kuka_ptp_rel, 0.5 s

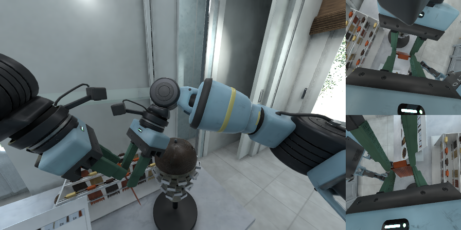R joints 131 12 -80 83 128 -82 -50, 432 83 370, -32 46 -83, 82 58 0, 46. L joints 146 48 -82 124 108 -73 -154, 418 101 405, 31 -44 -84, -82 -57 0, 39. Torso joints 391. Base. Camera 213 -7 596, 94 -7 -34, -7 -100 0

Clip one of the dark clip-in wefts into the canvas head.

R: PTP_REL {A1 -1.49, A2 6.97, A3 -1.67, A4 7.37, A5 -3.08, A6 3.92, A7 5.02}
R: GRIP(34.1)
L: PTP_REL {A1 3.01, A2 2.14, A3 -1.33, A4 -2.28, A5 0.41, A6 -4.98, A7 4.07}
